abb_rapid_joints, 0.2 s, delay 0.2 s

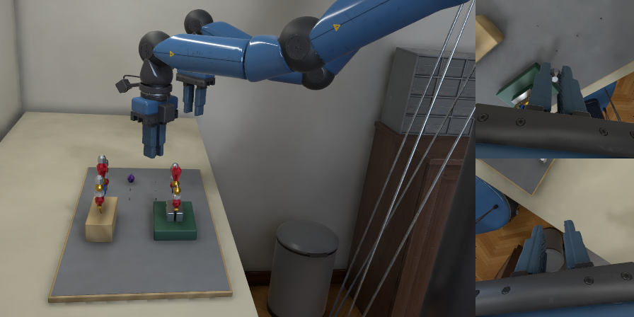R joints 10 24 87 0 -111 113, 565 -302 167, 0 0 -100, 84 -54 0, 26. L joints -26 48 39 0 -87 168, 630 -48 135, 0 0 -100, -61 -79 0, 14. Torso joints 744. Camera 474 943 514, -3 -93 -36, -100 0 9
T_ROB_R: MoveAbsJ [10.1,24.1,86.7,0.2,-110.8,112.8], vmax, fine, tool0;
T_ROB_R: g_MoveTo 26.1;
T_ROB_L: MoveAbsJ [-25.7,47.9,38.9,-0.2,-86.8,168.0], vmax, fine, tool0;
T_ROB_L: g_MoveTo 13.8;
Set_torso [744.4];

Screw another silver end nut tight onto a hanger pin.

T_ROB_R: MoveAbsJ [10.0,22.7,79.7,0.1,-102.5,84.6], vmax, fine, tool0;
T_ROB_L: MoveAbsJ [-24.8,43.4,51.3,-0.2,-94.6,168.0], vmax, fine, tool0;
T_ROB_L: g_MoveTo 0.3;
